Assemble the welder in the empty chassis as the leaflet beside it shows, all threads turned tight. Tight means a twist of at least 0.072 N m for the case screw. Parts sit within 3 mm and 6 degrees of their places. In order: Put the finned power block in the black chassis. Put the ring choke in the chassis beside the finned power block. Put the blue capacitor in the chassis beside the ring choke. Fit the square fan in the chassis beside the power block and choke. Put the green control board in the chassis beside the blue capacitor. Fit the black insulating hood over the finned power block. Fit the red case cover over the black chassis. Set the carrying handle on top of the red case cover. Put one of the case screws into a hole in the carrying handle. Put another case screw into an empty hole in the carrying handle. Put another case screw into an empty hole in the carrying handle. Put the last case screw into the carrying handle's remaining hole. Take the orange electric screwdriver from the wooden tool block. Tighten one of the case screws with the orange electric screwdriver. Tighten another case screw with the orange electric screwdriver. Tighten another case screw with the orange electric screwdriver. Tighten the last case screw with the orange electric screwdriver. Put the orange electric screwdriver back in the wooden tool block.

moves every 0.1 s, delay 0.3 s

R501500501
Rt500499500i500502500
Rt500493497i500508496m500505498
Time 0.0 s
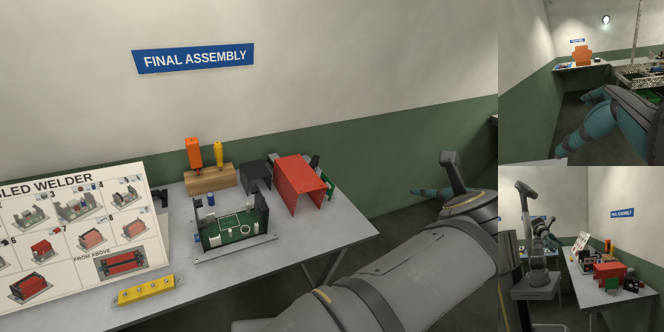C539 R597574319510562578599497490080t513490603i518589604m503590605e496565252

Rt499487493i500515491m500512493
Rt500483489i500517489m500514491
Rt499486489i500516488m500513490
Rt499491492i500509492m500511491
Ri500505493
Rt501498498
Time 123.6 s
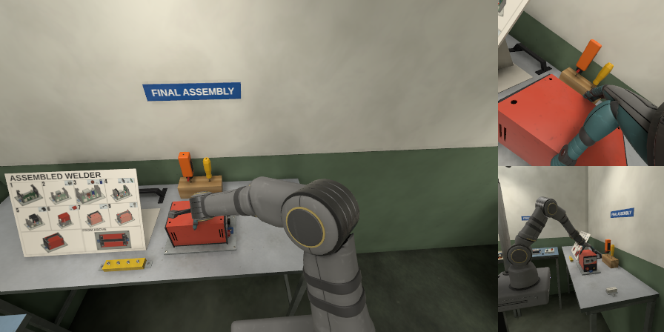C540 R457646365475597505494493600080t513477598i518592602m504592604e527561298

R501497500500500500500
R501498500
hold
R501497500
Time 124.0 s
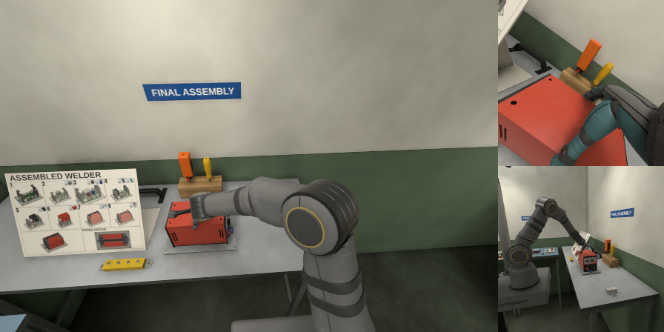C540 R455645363475597505494493600080t513477598i518592602m504592604e526560296

R501494500
R501493500
hold
hold
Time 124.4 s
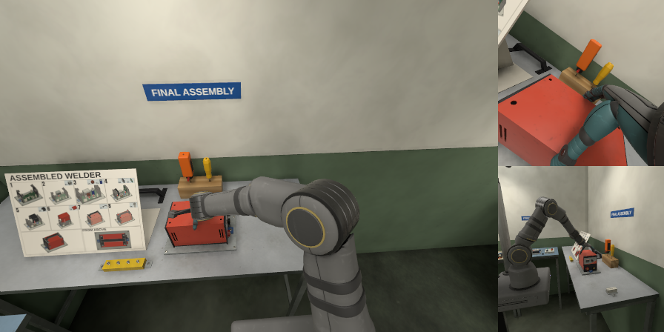C540 R455645363476597505494493600080t513477598i518592602m504592604e526560296

hold
hold
hold
Rt497514505m500487501
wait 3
R502500499499500501500
R502502499499501502500
R502503499
R502504500
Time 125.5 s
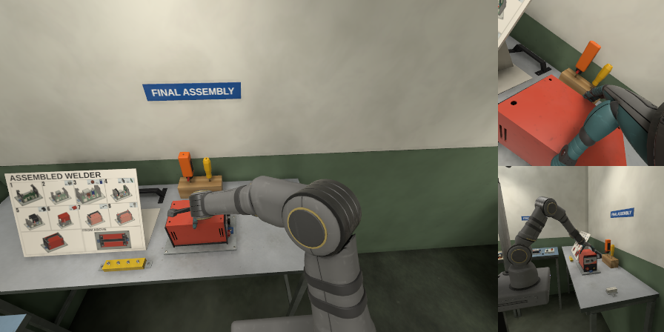C540 R455643363475597505495493600080t513478598i518592602m504592604e526560295

R501504500
R502504500
R501504500
R502503500
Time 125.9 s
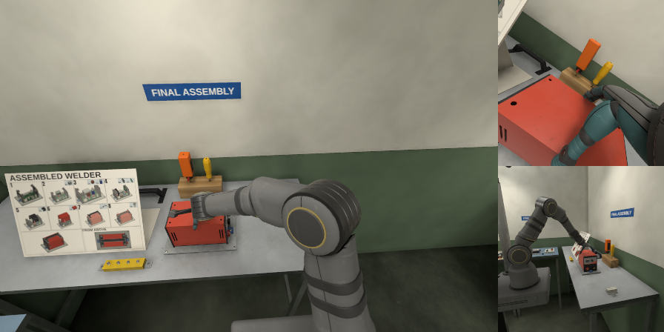C540 R456645362474596505495494600080t512478598i518592602m504592604e526560295

hold
hold
R501498500
hold
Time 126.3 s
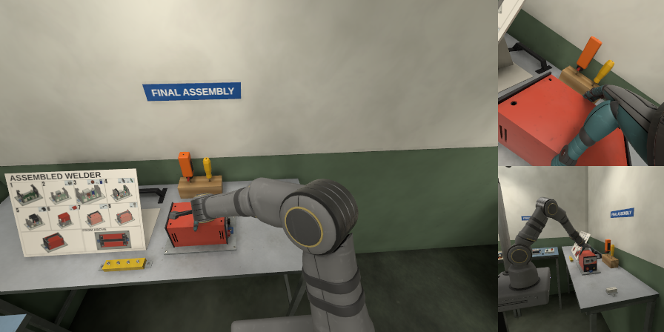C540 R457648364474596505495494600080t512478598i518592602m504592604e527562298

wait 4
R501500500t500511505i499483504m500491501
Rt500502501i500496501m500498500
Rt500499500i500501500m500501500
Rt499499499i500501499m500501499
Rt499498499i500501499m500501499
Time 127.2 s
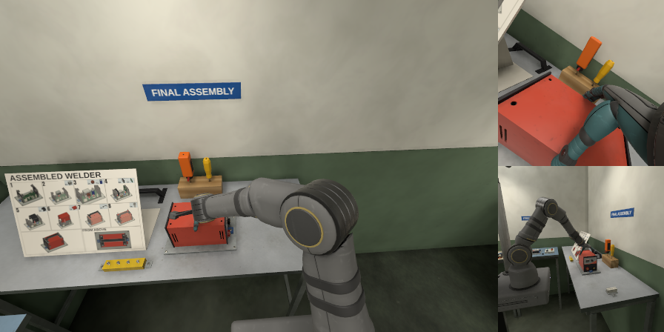C540 R456647362474596505495494600080t513477597i518594602m504593604e525560296

Rt500498498i500501499m500502499
Rt499496495i500507495m500509493
Rt500496495i500508494m500509493
Rt497499497i499506496m500506495
Rt500502502
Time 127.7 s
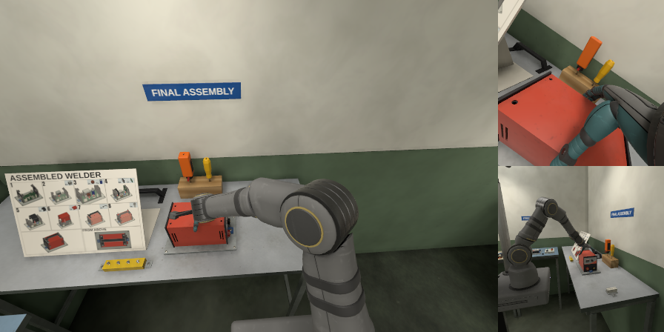C540 R457648364474596504495494600080t513474596i518596600m504596603e527562298

Rt501504503
hold
hold
Rt500502501i500499500
hold
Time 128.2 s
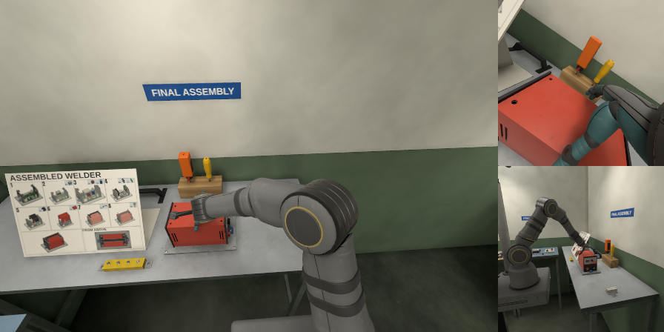C540 R457648364474596505495494600080t513474594i517603595m504603597e527562298

Rt500502501
hold
Rt500502501
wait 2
R501493501t500502501
R502486500t500500501i500502499m500502499
R505480496t500499500
R509477490t500498499m500501499
R514474479
R520471470
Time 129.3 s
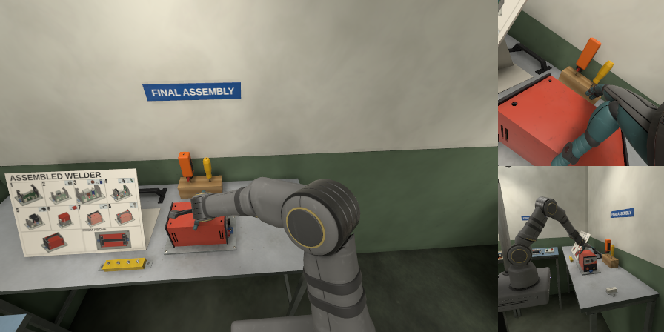C540 R456645362474596505495494600080t513477595i517603595m504604596e526560295

R526473461t500499499
R529477458
R528478466
R525477477
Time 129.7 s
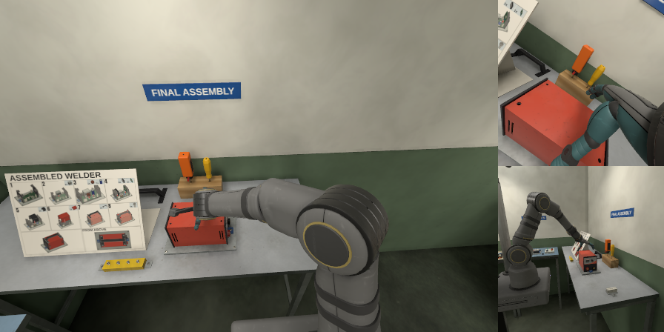C540 R461637358474596505495494600080t513475595i518604595m504605595e531555287

R519476490
R512478497
R506485501
hold
